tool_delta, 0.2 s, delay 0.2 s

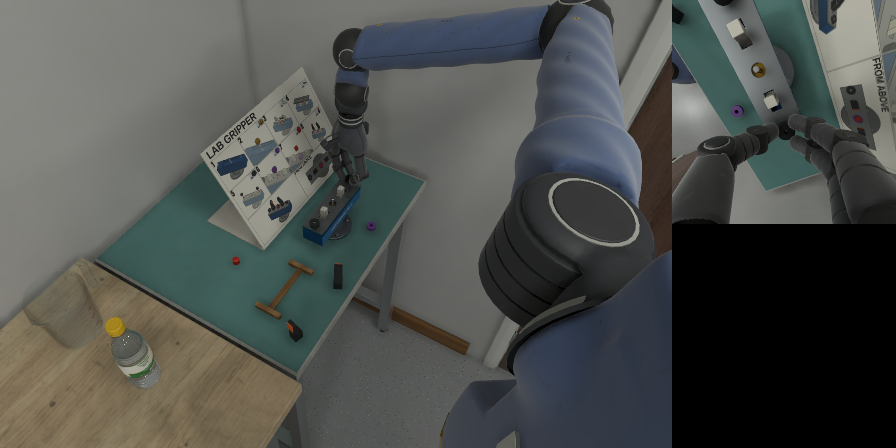R 40 952 977, 1 100 0, -53 0 85, 12, tips 0 -18 177, 15 14 177, -15 18 178. Base. Camera 1071, 0 76 65, 100 0 0

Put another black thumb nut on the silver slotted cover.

R501501500500501554488t500506498i500497499m500497499 B500500500
